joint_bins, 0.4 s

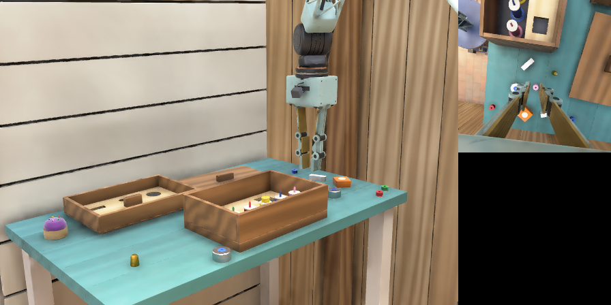R joints 77 50 91 1 40 -120, 225 -832 96, 1 2 -100, 67 -74 -1, 27. Torso joints 178. Base. Camera 442 604 484, 1 -97 -24, -100 0 -2

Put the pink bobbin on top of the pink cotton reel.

130 133 123 128 128 126 39 128 128 128 128
